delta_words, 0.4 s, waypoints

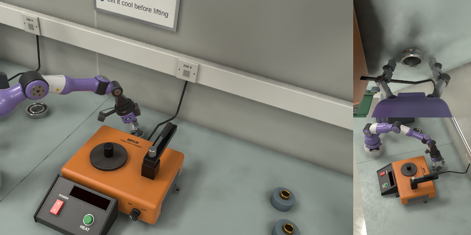R -55 755 842, 37 93 7, -17 0 99, 74. Camera 777, 8 62 78, 99 -12 0

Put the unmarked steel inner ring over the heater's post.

R down 5
